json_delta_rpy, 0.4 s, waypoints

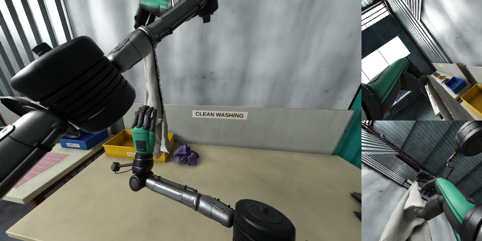R 528 205 1257, 88 1 47, -47 -2 88, 50, tips 15 14 124, 21 79 125, 4 80 125, -12 80 122, -28 82 109. L 587 203 1513, 28 67 -69, -25 -64 -72, 0, tips 14 -39 125, 19 -53 126, 4 -50 127, -12 -47 122, -28 -49 109. Base. Head 9 17. Camera 123 14 1400, 92 14 -36, 15 -99 -1

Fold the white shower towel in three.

{"right": {"position": {"x": 17.9, "y": 2.9, "z": 12.5}, "rotation": {"roll": 0.0, "pitch": 0.1, "yaw": 0.1}, "thumb": {"thumb_x": 0.1, "thumb_y": -0.4, "thumb_z": 0.1}, "index": {"index_x": 0.0, "index_y": 0.4, "index_z": 0.1}, "middle": {"middle_x": 0.0, "middle_y": -0.2, "middle_z": -0.4}, "ring": {"ring_x": 0.0, "ring_y": -0.2, "ring_z": 0.0}}, "left": {"position": {"x": -0.1, "y": 0.0, "z": 0.0}, "thumb": {"thumb_x": 3.6, "thumb_y": -24.5, "thumb_z": -10.1}, "index": {"index_x": 0.5, "index_y": 16.6, "index_z": -6.5}, "middle": {"middle_x": 0.8, "middle_y": 8.4, "middle_z": -4.5}, "ring": {"ring_x": 0.0, "ring_y": 0.1, "ring_z": 0.0}, "little": {"little_x": 0.2, "little_y": -0.3, "little_z": 0.0}}, "head": {"pan": 0.1, "tilt": 0.0}}
